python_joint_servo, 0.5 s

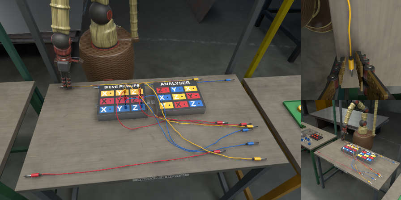R joints 30 -8 45 121 -26 18 85, 321 -209 29, 1 -16 -99, 100 0 1, 24. Torso joints 187. Base. Camera 1169 145 809, -66 10 -75, 11 99 3
arm.servo_j([0.518, -0.137, 0.789, 2.112, -0.457, 0.318, 1.481])
arm.gripper.move(0.024)
torso.move(0.187)
base.move(0.000, 0.000, 0.000)

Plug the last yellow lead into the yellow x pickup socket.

arm.servo_j([0.514, -0.139, 0.825, 2.092, -0.503, 0.304, 1.522])
arm.gripper.move(0.000)
